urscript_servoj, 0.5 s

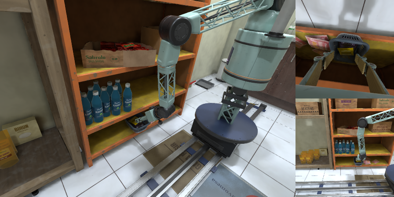R joints -52 103 87 66 -49 12, 608 362 221, 65 -28 -70, 39 92 -1, 94. Torso joints 96. Base. Camera 165 1221 1005, 37 -77 -52, -87 -48 9
servoj([-0.9069, 1.8056, 1.5163, 1.1576, -0.8488, 0.2172])
rq_move(119)
set_torso([0.096])
set_base([0.000, 0.000, 0.0000])

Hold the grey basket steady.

servoj([-0.8917, 1.8144, 1.5070, 1.1279, -0.8490, 0.2309])
set_base([0.000, 0.000, -0.0001])
